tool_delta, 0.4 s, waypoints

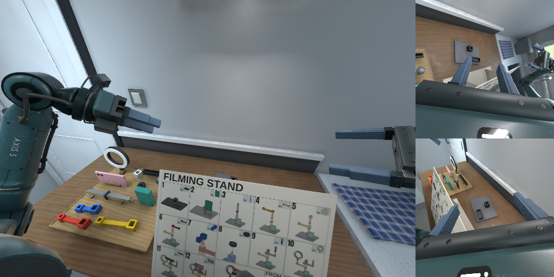R 288 181 242, -67 37 64, 61 -21 77, 110. L -149 167 333, 79 52 33, 61 -57 -55, 51. Base. Camera 531, 0 53 85, 100 0 0

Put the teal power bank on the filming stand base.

R500500500 L481498549515478465500 B500500500
